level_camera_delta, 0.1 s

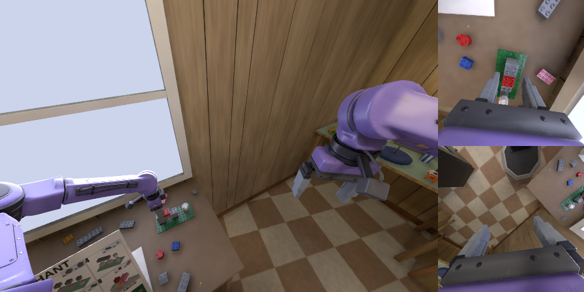R 242 305 207, 0 100 0, -99 0 13, 94. L -287 671 367, 0 100 1, -47 -1 88, 48. Base. Camera 793, 0 61 79, 100 0 0

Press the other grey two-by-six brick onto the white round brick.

R499500499500500500500 L439492470500495500495 B500500500
